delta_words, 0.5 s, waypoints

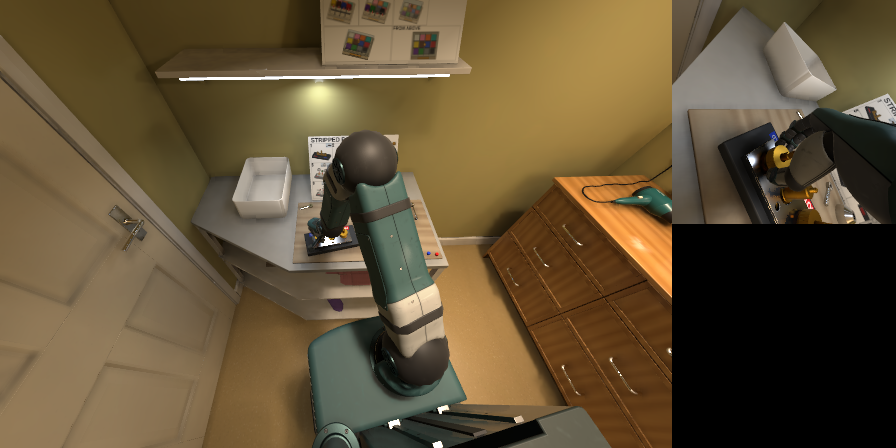R -69 750 526, 11 99 9, -57 -1 82, 28, tips 14 25 124, 23 68 125, 6 68 124. Base. Head -12 52. Camera 821, 0 78 62, 100 0 0

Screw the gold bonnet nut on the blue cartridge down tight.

R right 2 tipnear 7 cw 45 tipleft 39 close 15t504516496i499494498m500493498 B500500500
